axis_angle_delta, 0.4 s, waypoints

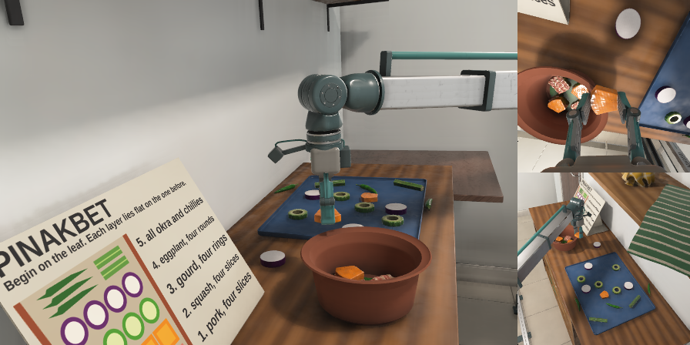R 712 -605 133, 0 0 -100, -92 -39 0, 43. Base. Camera 1489 -303 447, -84 -48 -26, -48 87 -8

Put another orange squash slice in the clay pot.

position: 10.8 6.4 0.0; rotation: 0.00 0.00 1.00 28.8; gripper: 4.1
base: 0.0 0.0 0.0
